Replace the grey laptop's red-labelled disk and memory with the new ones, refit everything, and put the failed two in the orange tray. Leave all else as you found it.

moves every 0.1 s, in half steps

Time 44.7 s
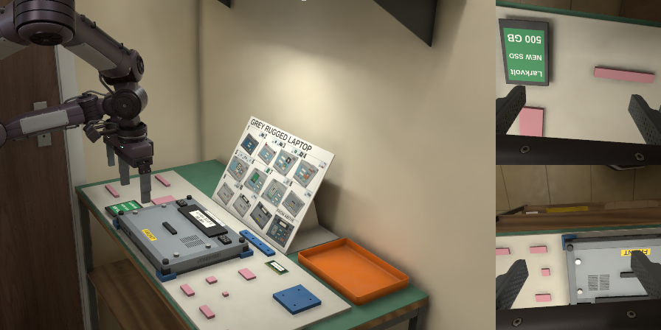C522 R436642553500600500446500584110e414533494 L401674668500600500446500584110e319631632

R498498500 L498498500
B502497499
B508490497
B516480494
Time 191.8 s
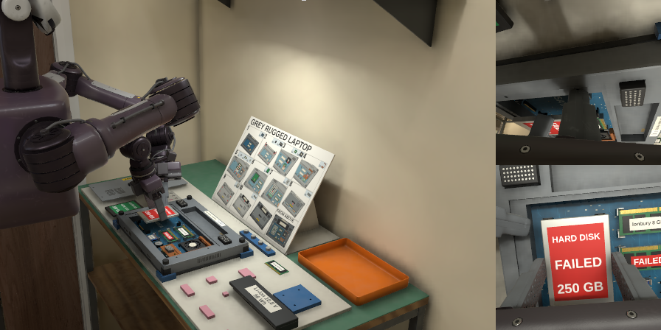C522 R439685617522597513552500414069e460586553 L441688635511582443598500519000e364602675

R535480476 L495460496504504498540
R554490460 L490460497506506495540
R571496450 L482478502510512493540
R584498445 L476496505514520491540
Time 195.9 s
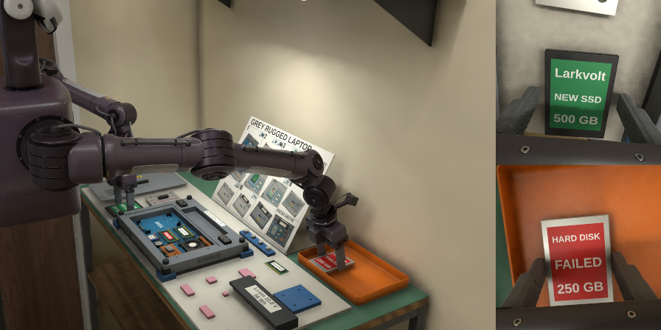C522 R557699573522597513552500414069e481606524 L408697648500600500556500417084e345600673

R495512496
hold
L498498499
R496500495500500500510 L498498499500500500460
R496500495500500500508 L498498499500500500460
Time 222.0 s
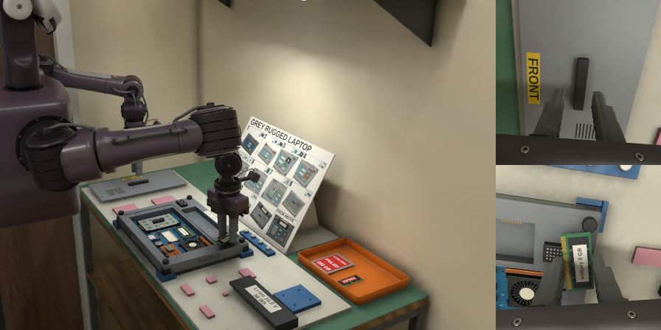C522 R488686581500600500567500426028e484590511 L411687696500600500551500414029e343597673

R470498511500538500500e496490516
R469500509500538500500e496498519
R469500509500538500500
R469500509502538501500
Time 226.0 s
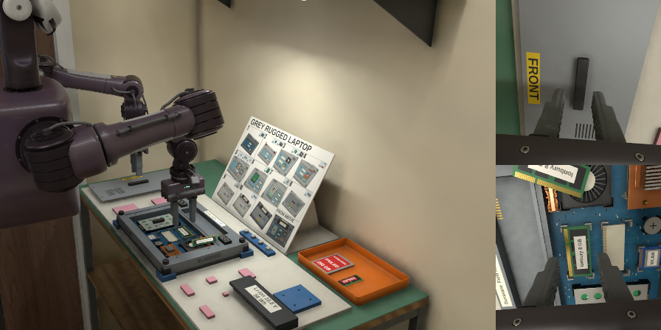C522 R458688604500600500415500448040e474589537 L411687696500600500551500414029e343597673

R500540497
R500530497
R499520494
R499520494499500502460
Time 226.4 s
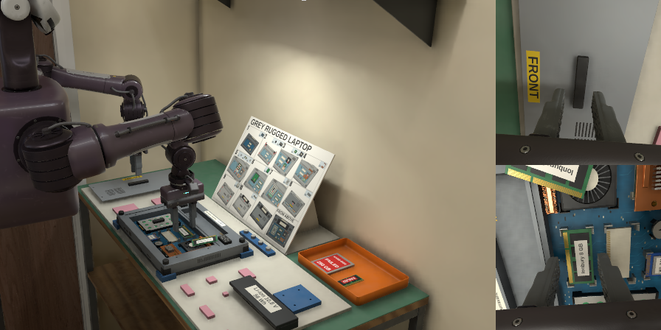C522 R458691604502600501415503448040e474591537 L410687695500600500551500414029e344597673

hold
hold
hold
hold
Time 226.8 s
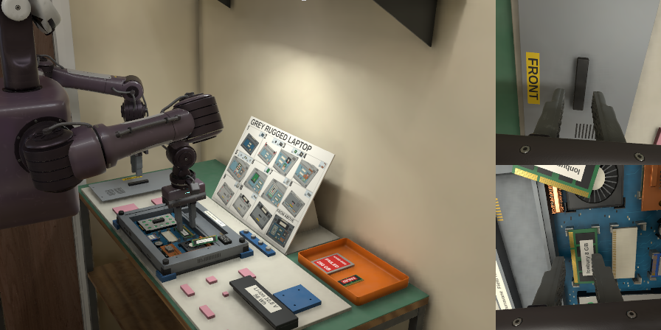C522 R460691605504600502415504448020e474591537 L411687696500600500551500414029e344597673

hold
hold
hold
hold
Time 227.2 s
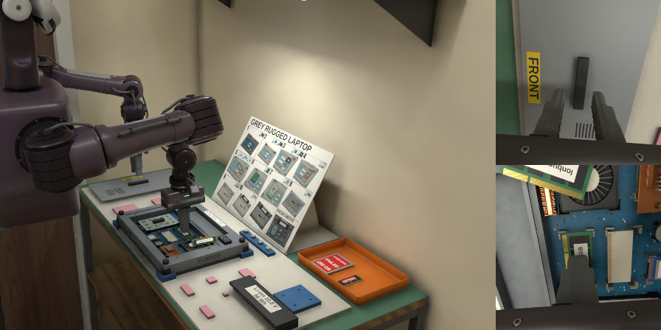C522 R458693604501600501415501448000e474592538 L410687696500600500551500414029e343597673

hold
R498480496
R499458494500500500536
R502452494500496500500
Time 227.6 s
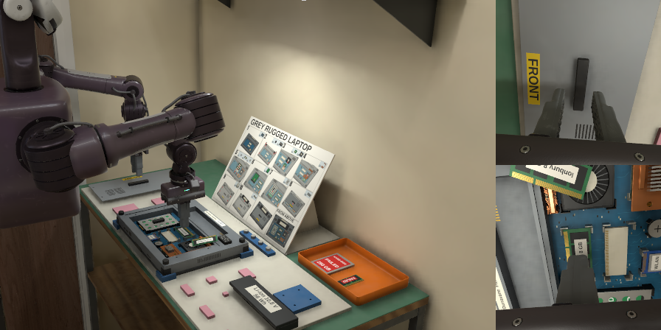C522 R458687603501600500415501448000e474590536 L411687696500600500551500414029e343597673

R501462491501490498500
R507478487502480497500e499478494
R512492484502472497500e501482491
R514498481501468496500e503486490
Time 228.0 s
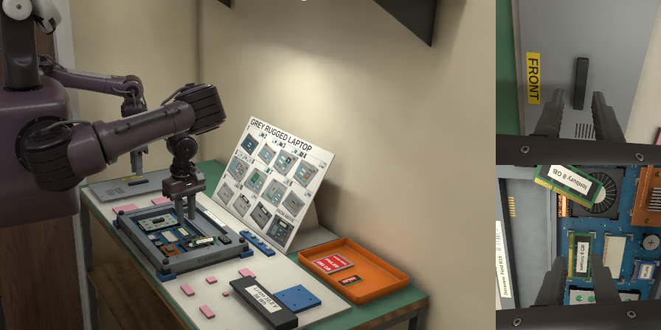C522 R460683601503600502425503434032e475585534 L411687696500600500551500414029e343597673

R514500478501466496500e503488490
R514498478501466496500
R514498478502464494500
R514498478502464494500
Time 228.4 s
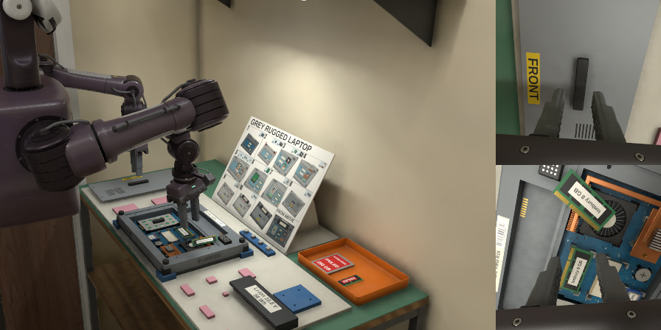C522 R464683596506600504445506416036e476582530 L411687696500600500551500414029e343597673

R514498478499466494500
R512500479499466494500
R514500478500466493500
R514498478500466493500
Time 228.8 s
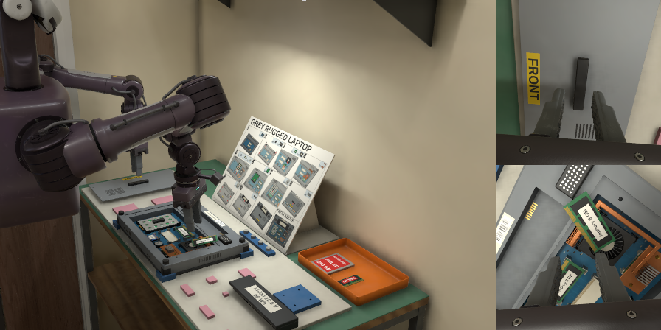C522 R467683592510599505469508405036e477579526 L411687696500600500551500414029e343597673

R514498478499464494500e498484489
R514498478499464494500e497484490
R512498479500466493500e498486489
R512498479499466492500
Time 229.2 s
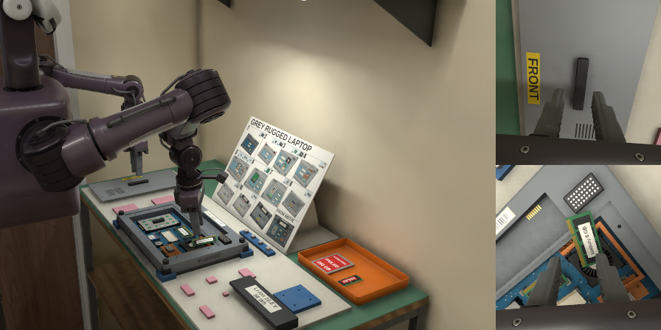C522 R470683588513599508496508400036e477575522 L411687696500600500551500414029e343597673

R512498479497468493500
R510498483499474494500
R508498486498482496500
R504500491498490499500
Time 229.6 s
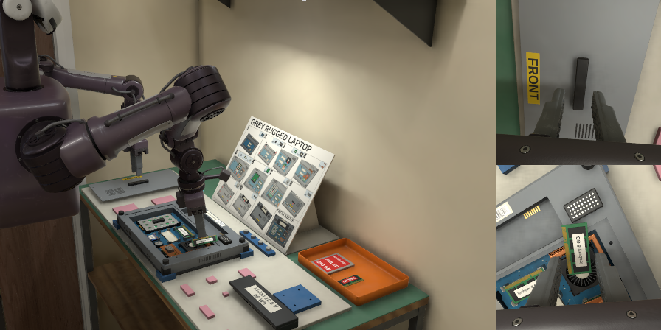C522 R472683585515598508514506401036e477573519 L411687696500600500551500414029e343597673

hold
hold
hold
R504516501501500498500
R509532504
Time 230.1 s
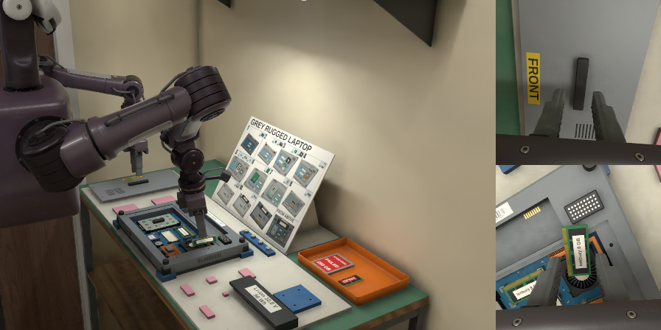C522 R473685585515598509515506401036e477574519 L411687696500600500551500414029e343597673

R508534503503498500500
R504524501
R502512497
R500502497
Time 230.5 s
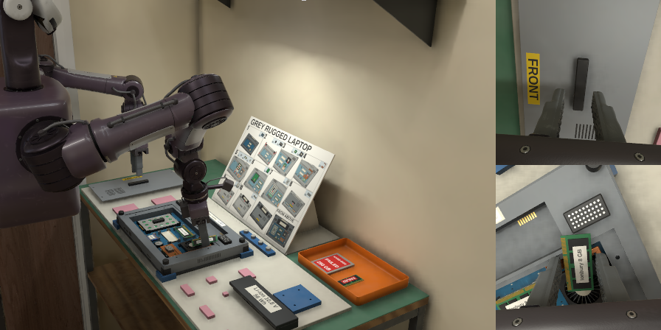C522 R474690586515598510516507402036e478578521 L411687696500600500551500414029e343597673

hold
R498498499500500500464
hold
hold
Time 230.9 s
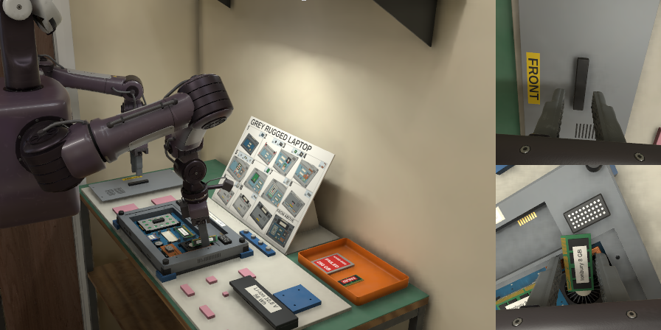C522 R474690586516598510516507402032e478578521 L411687696500600500551500414029e343597673

hold
hold
hold
R498490496499500502500
R498482496496500505500
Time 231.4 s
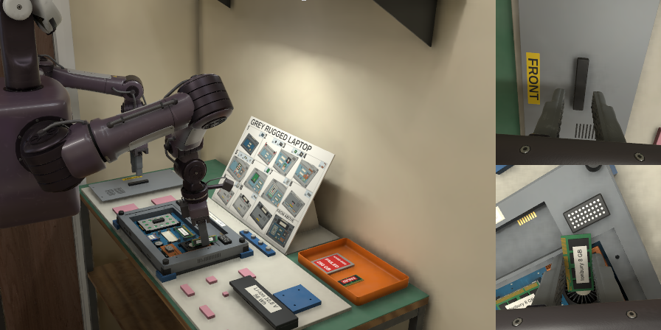C522 R474690586515598509516507401028e478577521 L411687696500600500551500414029e343597673

R496478495495500511500
R494478495490502517500
R492480497489506519500
R487484501491510516500
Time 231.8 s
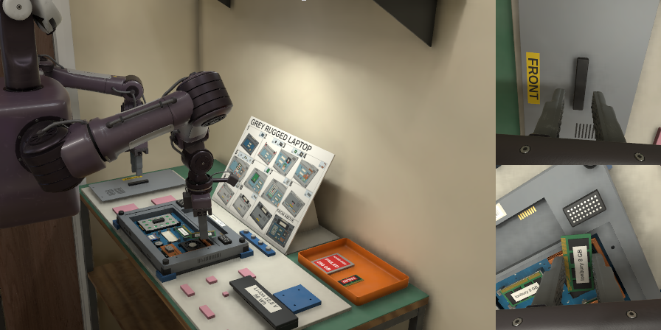C522 R473685586504600503513502401028e478576520 L411687696500600500551500414029e343597673

R482490504496520509500
R476498505498530503500e497504515
R474502508500534500500
R473502510500534500500
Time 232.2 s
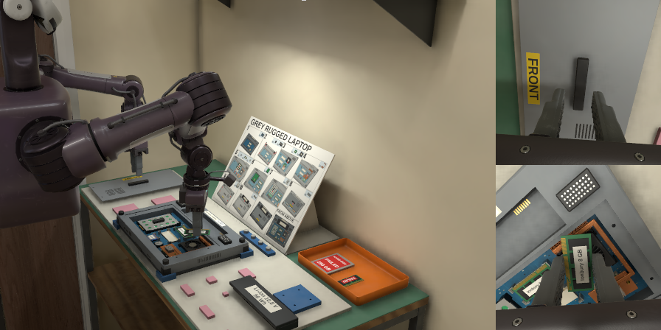C522 R468684588500600500493500400028e478577523 L411687696500600500551500414029e343597673

R473502510500534500500
R476500510500536500500
R476500510500536500500
R473502510500534500500
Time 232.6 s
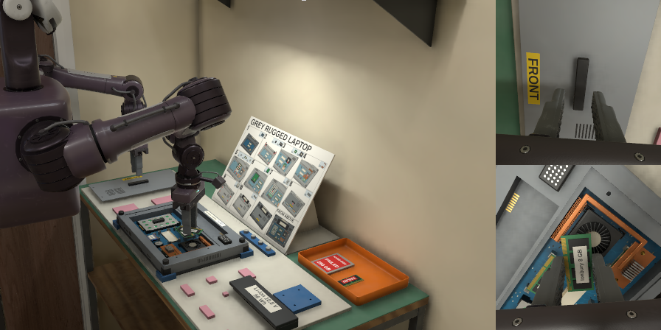C522 R463685590500600500470500405028e478581526 L411687696500600500551500414029e343597673

R473502510500534500500
R473502510501536498500
R474502508501536498500
R474500508502534501500
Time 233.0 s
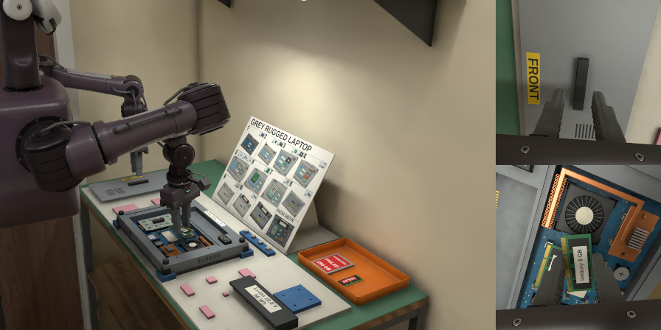C522 R457686593501600500443501418028e477584529 L411687696500600500551500414029e343597673

R476502510502534501500e493512520
R475502511500534500500
R473500510500534500500
R475500507500532500500
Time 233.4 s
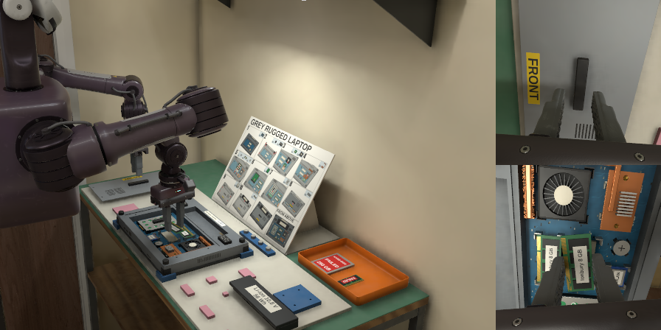C522 R452686596500600500426500433028e476587532 L411687696500600500551500414029e343597673

R481500506500526500500
R486500505500520500500
R492500501
hold
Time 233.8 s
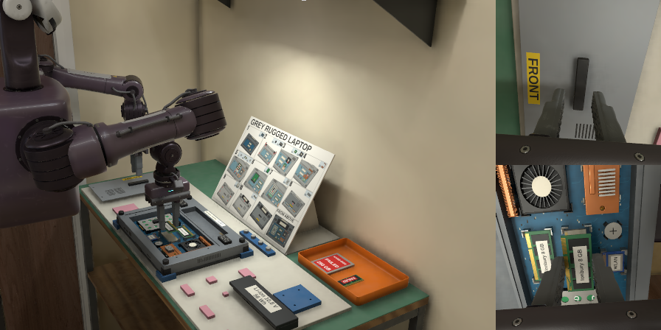C522 R449686597500600500415500448028e475589534 L411687696500600500551500414029e343597673

R500498497502500501500
hold
hold
R500516497 L501518496
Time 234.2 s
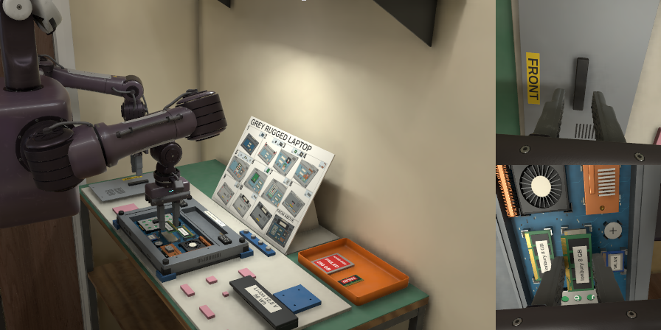C522 R449686597500600501415500448028e476589534 L411687696500600500551500414029e343597673

R500532497 L504536495
R500534497 L502540497
R500528497 L500532497
R500526497 L498516496
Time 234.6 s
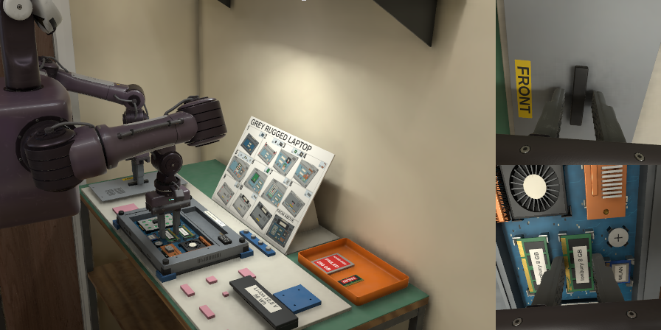C522 R449693597500600500415500448028e476593535 L411695695500600500551500414029e346598673

R501528496
R501530496500500500500
hold
hold
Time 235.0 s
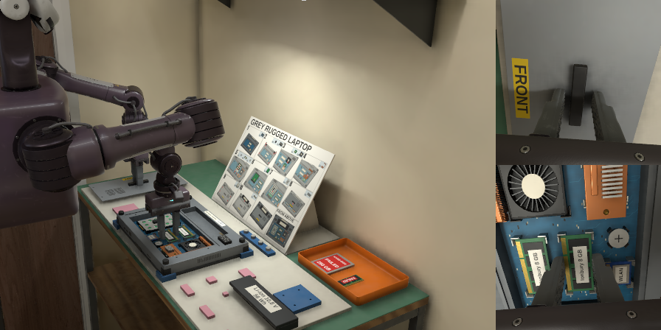C522 R448693597500600501415501448028e475593535 L411695695500600500551500414029e347598673

L502500501500500500471
hold
hold
hold
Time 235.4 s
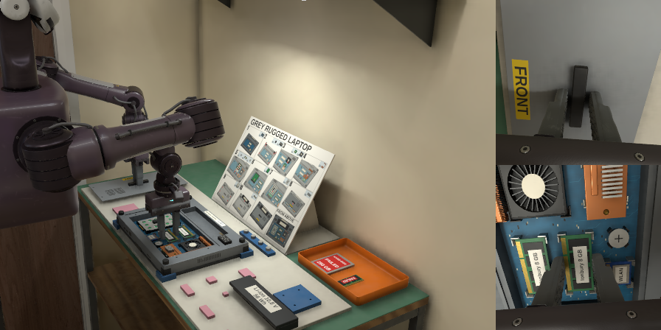C522 R448693597500600501415501448028e475593535 L411696695500600500551500414023e347598673

hold
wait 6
L503498500
hold
hold
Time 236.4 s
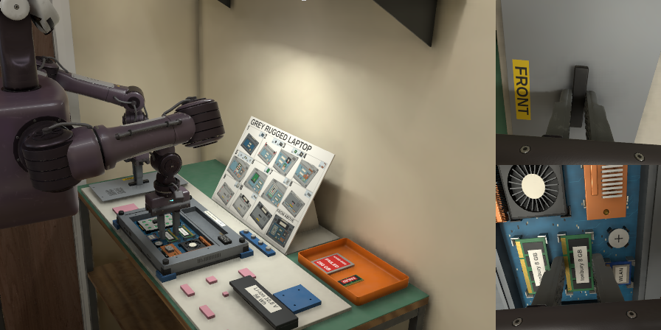C522 R448693597500600501415501448028e475593535 L411696695500600500551500414013e347598673

hold
R501518496e495502506 L500484500
R501508496e496498505 L500470500e494494498
R501502496 L498466499
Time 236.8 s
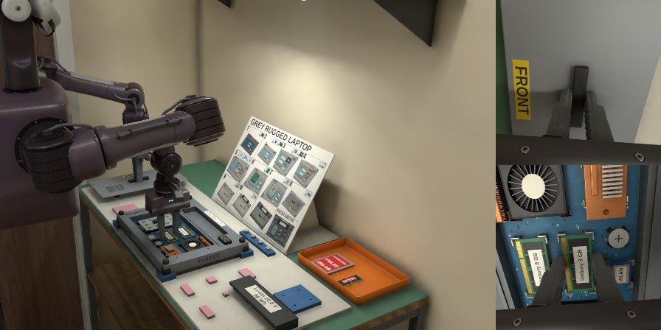C522 R448693597500600500415500448028e475592535 L411692696500600500551500414013e346598673

R500496497 L501468496
L499480494
R500494497
hold
hold
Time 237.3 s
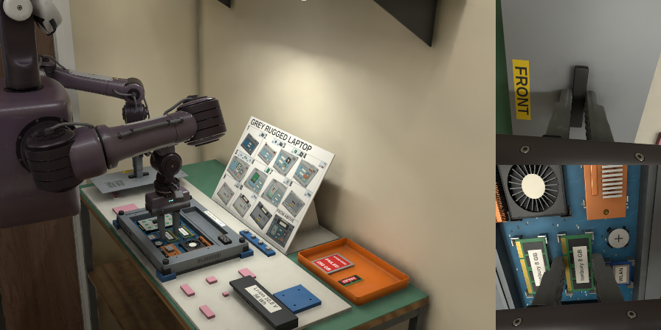C522 R448693597500600500415500448028e475592535 L411689695500600500551500414013e344597673

hold
hold
L496498495
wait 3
R500494497500500500510
R501494496500500500505
hold
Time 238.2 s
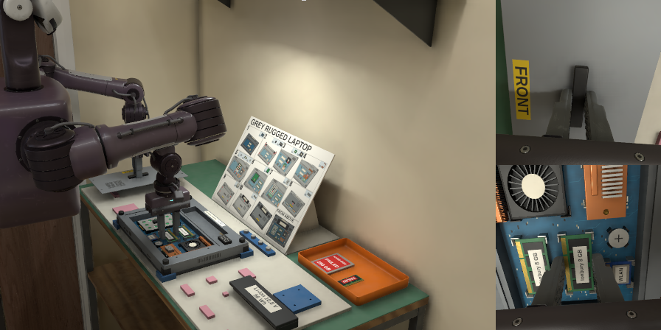C522 R448693597500600501415500448028e475592535 L411689695500600500551500414013e344597673

hold
hold
R498500496
R497488498 L500486497
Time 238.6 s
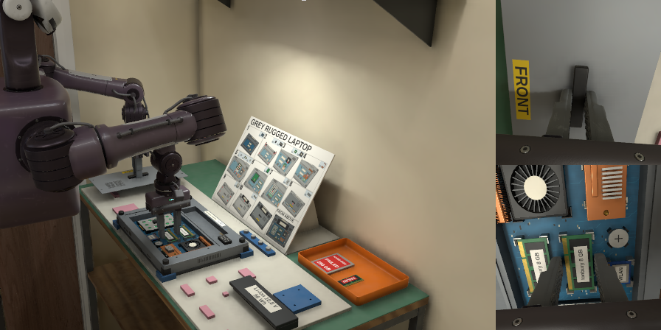C522 R449692597500600501415501448033e475592535 L411689695500600500551500414013e344597673

R497466498 L501466496
R505456496500498500489 L503460485500496500500
R514464495500492500500 L508472471500488500500
R527480490500482500500 L516486455502480501500
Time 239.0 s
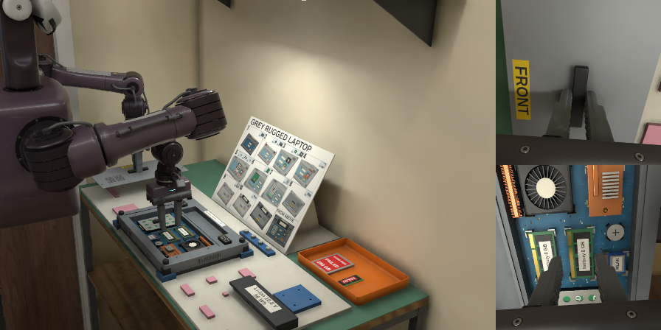C522 R450685597500600500416500446033e476587533 L412683692500600500555500416013e343597673

R543492489500474500500 L524494439500472500500
R554498490500468500500 L528496427500466500500
R560500489500464500500 L529498422500464500500
R559498486500464500500e502482487 L529498422500466500500
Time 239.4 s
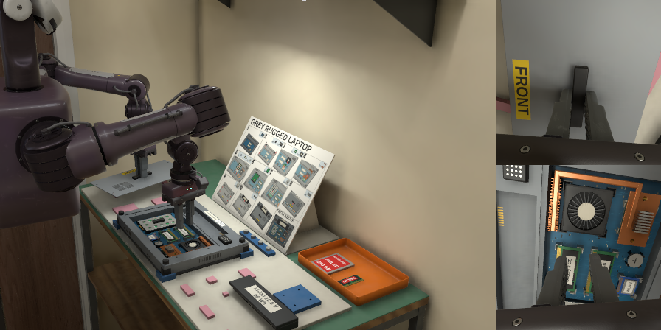C522 R460684595500600500428500430022e477585529 L417683680500600501571501430013e347596673

R562498486501464498500 L527496421500464500500
R561498487501464498500 L527496421498464499500
R561498487500464500500 L529498422498464499500e548488502
R558498488500462500500 L529498422500464500500
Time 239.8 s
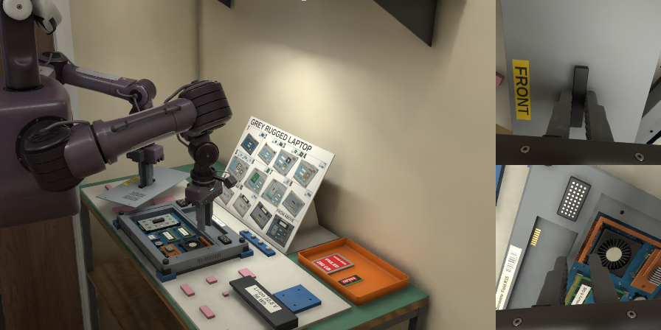C522 R475684593500600500453500412022e478581525 L425683661500600500589500454013e355594674

R558500488500462500500 L529496422500464500500
R561498487500464500500 L529498422500464500500e561486497
R561498487501464498500 L529498422500464500500e566478494
R559498486501462498500 L529496422500464500500e569484490
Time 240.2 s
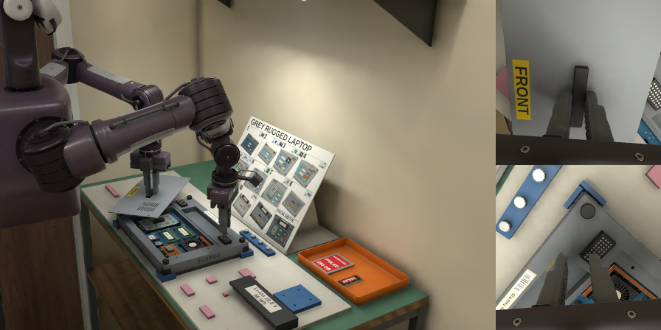C522 R487684591500600500476500403022e478580524 L430683647500600501597500477013e368591674

R559498486501462498500 L529496422500464500500e571492487
R560498489500464500500e501510506 L529498422498464499500e573486481
R560498489500464500500e505524504 L529498422498464499500e575478475
R559498486500464500500e505526504 L529498422500464500500e575484471
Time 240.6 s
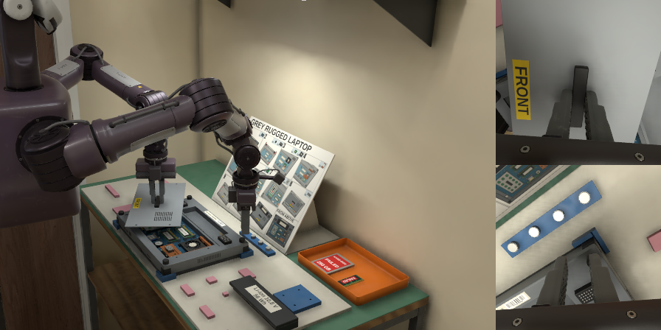C522 R502684588500600500508500400022e478581524 L438683628500600500600500508013e384587670

R559498486501464498500e504524508 L529498422500464500500e575496468
R554502487500466497500e503526510 L529496422500464500500e572502465
R543508489498472499500e502530514 L529496422500464500500e570490457
R527520493500482500500e501532516 L525498427500466500500e566486454
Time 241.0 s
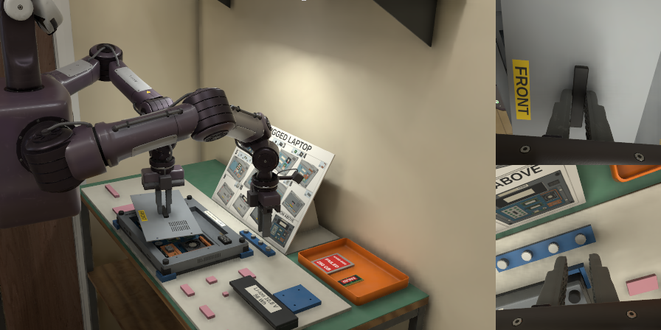C522 R514685586500600500532500405022e479586525 L444683611499600500594500534013e400586661

R512534497501490498500e501534516 L523498438500470500500e554496460
R502534497e501528513 L517504453500478497500e539508469
R498516499 L508516471498486499500
R498502499500500500500 L502518487
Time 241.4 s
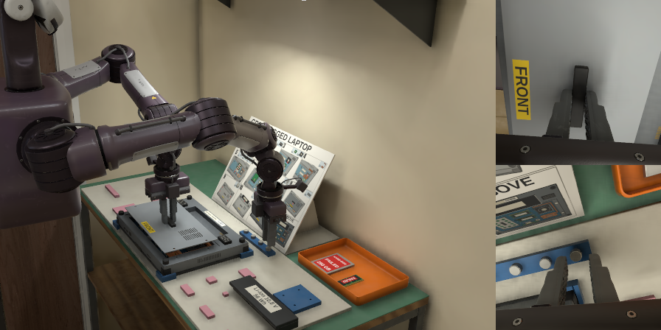C522 R516691585501600500536500407022e480590526 L449685600500600500586500550013e409586655

L501508496500498500500
hold
L498498499
hold
hold
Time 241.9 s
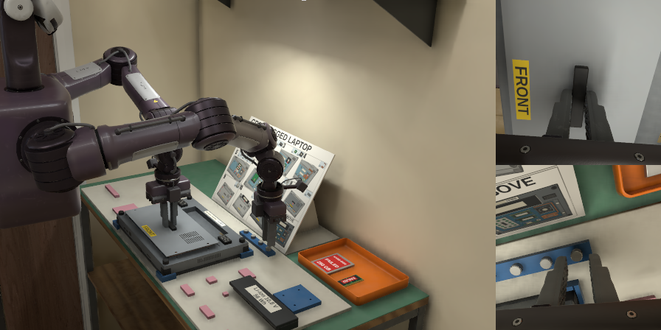C522 R516691586500600500536500407022e480590526 L449686600500600500586500551013e410587654

hold
L496498502
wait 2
R497498498
hold
